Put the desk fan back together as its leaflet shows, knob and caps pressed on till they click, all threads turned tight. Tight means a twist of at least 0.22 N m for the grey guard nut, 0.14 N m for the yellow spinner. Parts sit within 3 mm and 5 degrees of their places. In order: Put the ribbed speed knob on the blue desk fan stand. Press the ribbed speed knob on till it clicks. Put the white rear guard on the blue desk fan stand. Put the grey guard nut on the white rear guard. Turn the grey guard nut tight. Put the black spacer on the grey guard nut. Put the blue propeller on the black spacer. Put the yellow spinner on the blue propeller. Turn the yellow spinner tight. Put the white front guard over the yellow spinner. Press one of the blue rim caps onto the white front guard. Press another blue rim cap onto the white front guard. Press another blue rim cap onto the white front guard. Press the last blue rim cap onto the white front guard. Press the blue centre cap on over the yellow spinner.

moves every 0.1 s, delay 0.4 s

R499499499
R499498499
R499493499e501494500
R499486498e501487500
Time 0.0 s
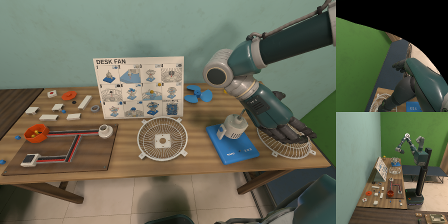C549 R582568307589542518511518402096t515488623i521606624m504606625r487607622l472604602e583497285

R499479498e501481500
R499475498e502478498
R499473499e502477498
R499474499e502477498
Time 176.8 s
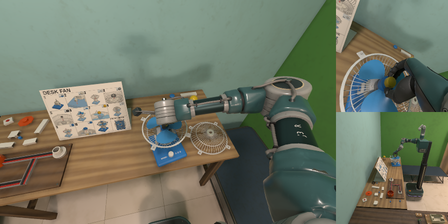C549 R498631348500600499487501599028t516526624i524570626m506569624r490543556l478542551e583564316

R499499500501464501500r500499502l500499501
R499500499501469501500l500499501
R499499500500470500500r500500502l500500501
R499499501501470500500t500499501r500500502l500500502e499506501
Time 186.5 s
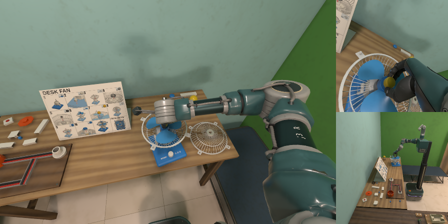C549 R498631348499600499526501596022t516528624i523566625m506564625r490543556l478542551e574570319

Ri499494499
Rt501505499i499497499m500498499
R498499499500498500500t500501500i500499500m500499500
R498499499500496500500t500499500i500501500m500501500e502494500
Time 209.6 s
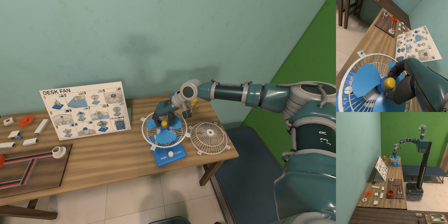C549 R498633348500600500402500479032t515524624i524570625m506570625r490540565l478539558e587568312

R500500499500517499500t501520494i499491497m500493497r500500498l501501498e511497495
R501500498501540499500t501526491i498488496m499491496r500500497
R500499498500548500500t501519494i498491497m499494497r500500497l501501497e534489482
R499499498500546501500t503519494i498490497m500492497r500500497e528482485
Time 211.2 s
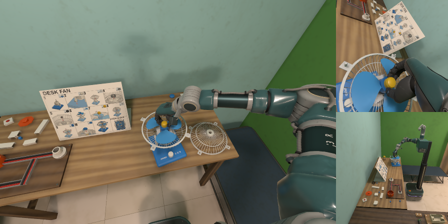C549 R498633347500600499412500548022t513528624i524565625m506566625r490541557l478542551e594564308

R498499498500517500500
R498498498500521500500t508519494i498490497m500491497
R498498498500514500500t507520494i498489497
Rt508521493m499490496
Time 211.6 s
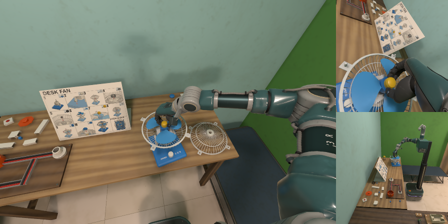C549 R498633347500600500413500549023t513528624i524565625m506566625r490543556l478542551e594564308

Rm499489496
hold
Rm500490496
hold
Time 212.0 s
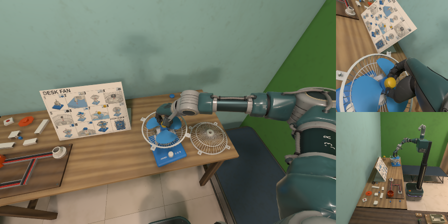C549 R498633347499600499425500566022t513529624i524565625m507566625r490543556l478542551e594566308

R499498499500505500500t509520494
R499498499500513499500
R499498499500516499500
Rt509519494i498491497m499491497
R499498499501504500500t509518494
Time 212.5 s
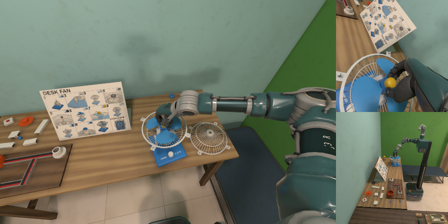C549 R498633347499600500426500567022t513529624i524565625m506566625r490543556l478542551e594566308

Rm500492497
R499499499500501500500
hold
hold
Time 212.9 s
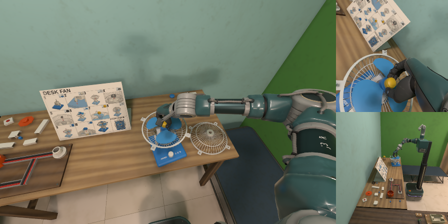C549 R498633348500600500436500577022t514528624i524564625m505566625r490543556l478542551e593568308

R499499498500509500500
R499499498500516500500
R499499499500514500500
Rt510519494m499490496
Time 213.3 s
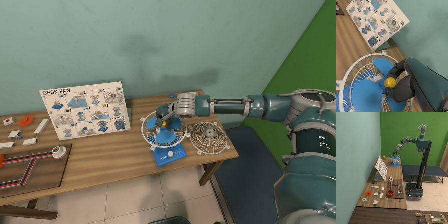C549 R498633348500600500437500578022t514528624i524564625m506566625r490543556l478542551e593568308

R500498499
Re500495501
hold
hold
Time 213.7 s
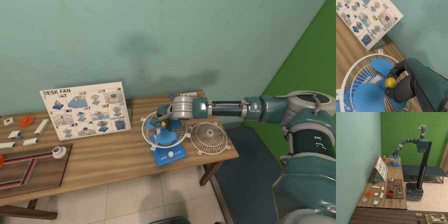C549 R498633348499600500449500586022t514529624i524564625m506566625r490543556l478542551e591570309

Rt510520493i498490497
hold
hold
R500498499
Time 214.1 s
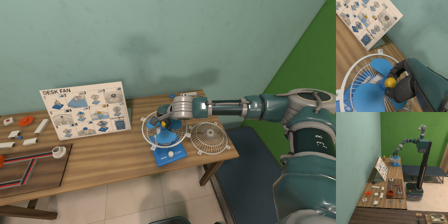C549 R498633347500600500449500586022t514529624i524564625m506566624r490543556l478542551e591569310

hold
hold
R500498499500510499500
R500498499500517499500
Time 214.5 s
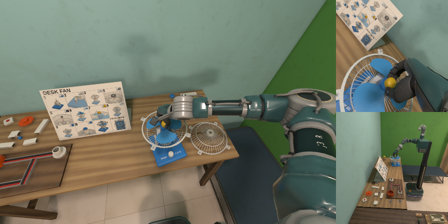C549 R498633347500600500449500586022t515529624i524565625m506566624r490543556l478542551e592569309

R500498499500514500500
R500498499500507500500
hold
hold
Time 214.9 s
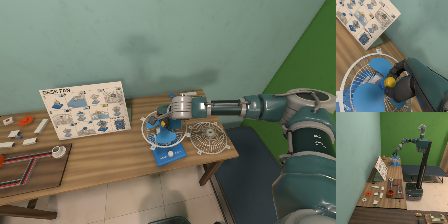C549 R498633347500600500461500592022t515529624i524565625m506566625r490543556l478542551e590570310

Rt508514496i498492497m500492497
Rt503505499i499497499m500497499
Rt500499500i500501500m500501500
Ri500501500m500501500
Rt501499500i500502500m500502500
Rt500498500i500502500m500502500
Rt500495500i499505500m500504500r500499501l500499501
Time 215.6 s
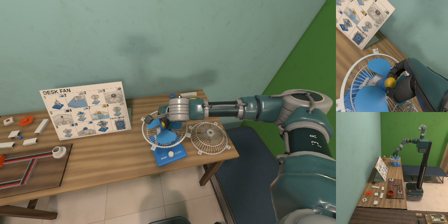C549 R498632347500600500463500593023t514528624i524565625m506567625r490543556l478542551e589570311

Ri499505500m500503500r500499502
Rt501496500r500498506l501498505
Ri500501500r500499504l501499503
R499498499r501497504l501499506
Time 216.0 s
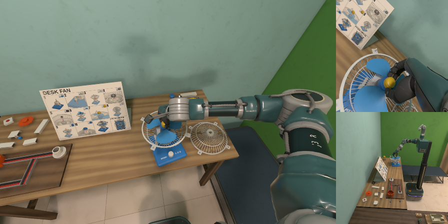C549 R498632348500600500464500593028t514526624i525569625m506570625r490543556l478542551e589570311

R499493499r500499505
R499487499
R499480498r500501503l500500502
R499477498
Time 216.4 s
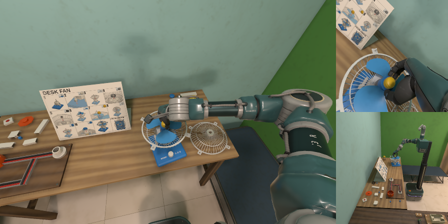C549 R498632348500600500464500593036t515522624i524573626m506572625r490541561l478540555e589570311

R499483499
hold
hold
hold
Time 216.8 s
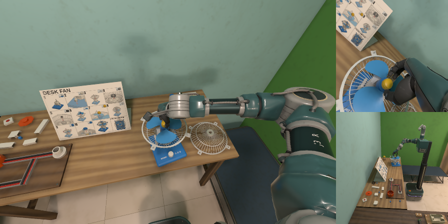C549 R498626348500600500464500593036t515521624i524573626m506572625r490540566l479539559e590567311

hold
R499499498
hold
R498500498
hold
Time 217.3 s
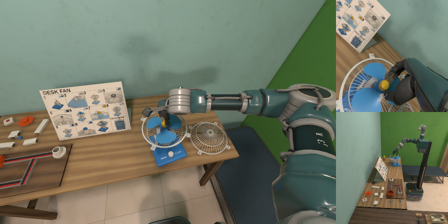C549 R498623348500600500464500593036t515521624i524573626m506572625r490540566l479539560e590566311

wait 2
Rt500499501i500501500
Rt500492502i499509502m500492496
Rt500481502i496521502m499479480
Rt500473499i493525499m500473461
Rt500475497i494521496m501482457
